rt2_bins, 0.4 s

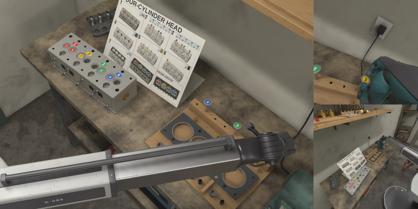R 913 -191 134, 1 21 -98, 100 0 1, 4, tips 18 30 105, 18 64 104, 7 32 74, -8 29 67, -17 30 59. Base. Camera 266 -555 1274, 29 51 -81, 87 -50 0

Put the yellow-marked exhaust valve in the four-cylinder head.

0 118 147 149 128 128 128 255 128 128 128 128 128 128 128 128 128 128 128 128 128 128 128 128 128 128
